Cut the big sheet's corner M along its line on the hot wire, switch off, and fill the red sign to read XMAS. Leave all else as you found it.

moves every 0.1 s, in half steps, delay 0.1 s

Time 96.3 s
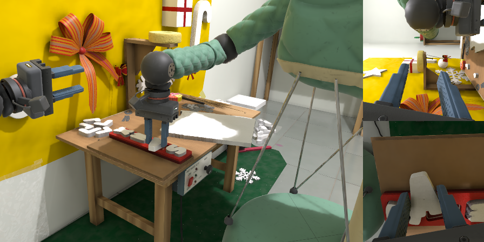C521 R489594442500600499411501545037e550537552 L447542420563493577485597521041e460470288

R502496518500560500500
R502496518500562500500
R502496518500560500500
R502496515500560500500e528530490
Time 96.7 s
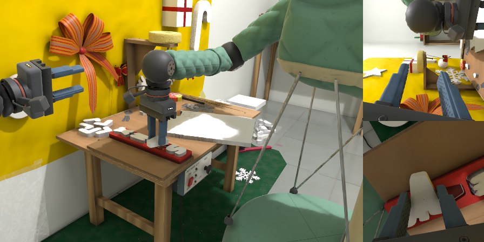C521 R489593446500600500438500578037e557545551 L447542420563493577485597521041e460470288

R503500517500560500500
R502500518500560500500
R502500518500560500500
R501500517501560501500
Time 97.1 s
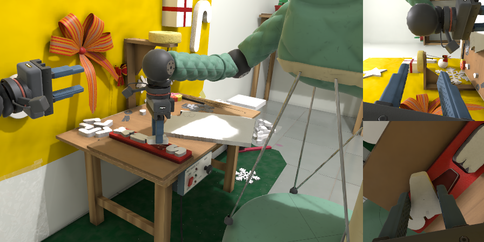C521 R490594449501600499476501597037e564551549 L447542420563493577485597521041e460470288

R501500517501562501500
R501500520500562500500
R502500518500560500500e530532482
R502500518500558500500e526528481
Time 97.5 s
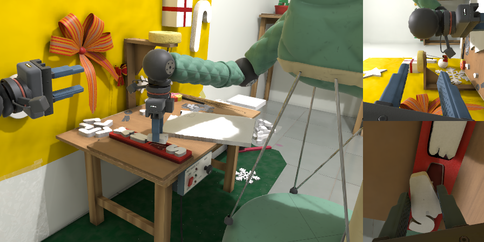C521 R490594453501600499520500598037e572559546 L447542420563493577485597521041e460470288

R502502515501556501500e525528479
R502506513500544500500
R500506508500530500500
R500508506501516501500
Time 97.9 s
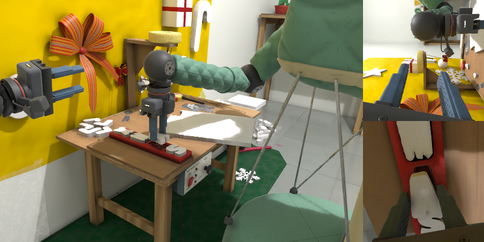C521 R490595456500600499553500585037e578565542 L447542420563493577485597521041e460470288

R501510501
R503510500
R503506500
R503502500
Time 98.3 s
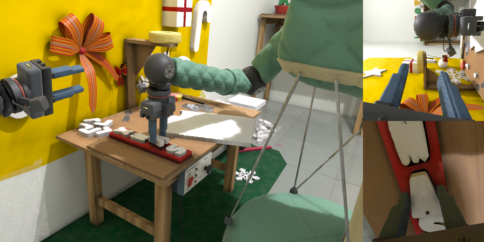C521 R490598457500600500557500582037e579566541 L447542420563493577485597521041e460470288

hold
R500498500
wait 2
R501500501499500499500
R501504501
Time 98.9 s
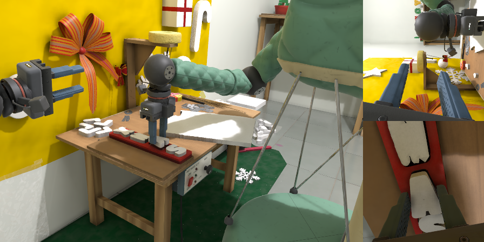C521 R489598457500600500557500582037e580566541 L447542420563493577485597521041e460470288

R500508500
R500508500
R501506501
R501506501
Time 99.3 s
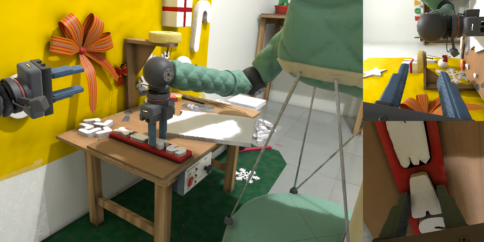C521 R489600457501600500557500582037e580567541 L447542420563493577485597521041e460470288

R501506501
R500506500
hold
hold
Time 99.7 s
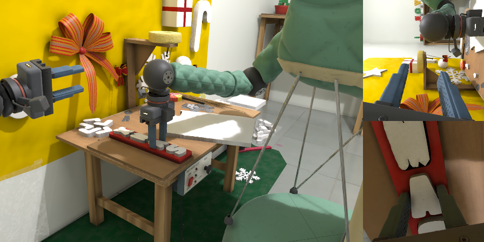C521 R489602457501600500557500582037e581567541 L447542420563493577485597521041e460470288

R501498499499498501510
R503498500499498501508
hold
hold
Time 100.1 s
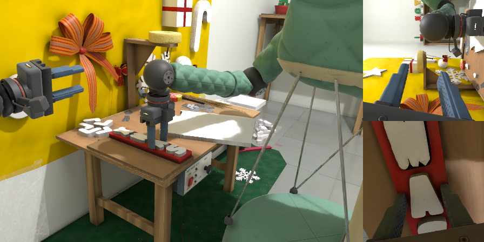C521 R489602457501600499556500583045e581567541 L447542420563493577485597521041e460470288

R500494500
R500476500
R504458504501500501504
R522446520503496506500
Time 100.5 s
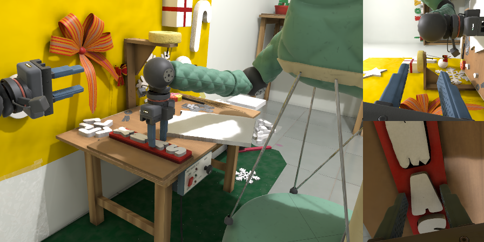C521 R489599457500600499556501583045e580567541 L447542420563493577485597521041e460470288

R541446541505490513507 L504498504500498503497
R562452563506486520500e557472580 L512510525499492510500
R577458576509482525506e580464596 L522524550496486516500
R581462586511480526500e597456601 L531542581494478524497
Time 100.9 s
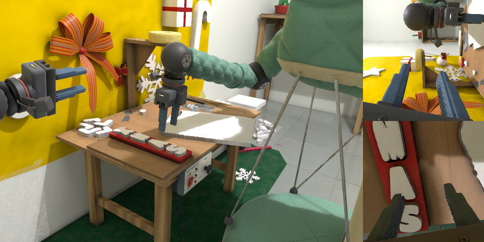C521 R499589466490599503550503587062e586563551 L448544423561496579480596520038e460470289

R579466589509480525505e607452596 L537552602493472531493
R575472596508482524500e617444594 L536560615491470536500
R569478599509484522503e624438590 L531562616490470537497
R562484607509484522500e632428584 L527560621490468537500
